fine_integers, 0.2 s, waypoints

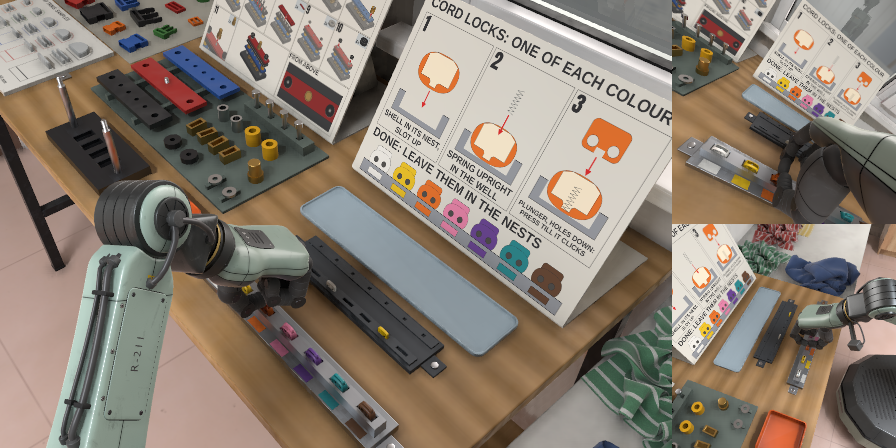R 594 96 40, 0 0 -100, 88 -47 0, 0, tips 23 48 129, 29 64 131, 8 54 76, -13 52 68. Base. Camera 162 -255 713, 62 36 -70, 49 -87 -1
59373,9638,4050,-26884,-16205,18,0,2265,4799,12873,2854,6362,13104,831,5411,7578,-1341,5171,6752,0,0,0

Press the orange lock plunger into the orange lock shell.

59376,9640,3541,-26884,-16202,22,53,2395,5721,12374,2751,5458,12517,828,5413,7567,-1343,5174,6742,-11,-3,1
